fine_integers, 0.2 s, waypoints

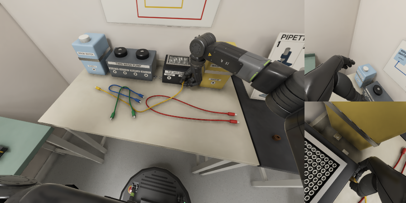R 610 -51 50, 2 57 -82, 8 -82 -57, 8, tips 15 36 124, 24 61 125, 7 56 125, -10 42 56, -22 42 51. L 404 328 466, 77 -9 -64, -17 -98 -7, 96, tips 15 12 123, 21 -106 124, 4 -106 125, -13 -107 122, -28 -104 102. Base. Head 12 46. Camera 132 17 484, 59 14 -80, 20 -98 -2
61046,-5095,4971,-25278,-948,-580,764,1495,3584,12371,2360,6099,12506,706,5597,12526,-1043,4215,5590,-2214,4224,5079,40416,32777,46636,28209,-2956,13351,9600,1504,1198,12309,2112,-10566,12424,399,-10620,12530,-1257,-10690,12154,-2816,-10437,10222,0,0,0,2011,8003

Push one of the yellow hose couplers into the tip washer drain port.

62266,-5090,5446,-25252,-951,-763,0,1895,6784,10871,2046,4410,11908,525,4001,11627,-1066,4222,5582,-2174,4223,5063,40453,32772,46619,28221,-2958,13327,9600,1503,1195,12310,2112,-10562,12425,399,-10616,12531,-1257,-10692,12153,-2816,-10435,10223,17,1,1,2010,7997
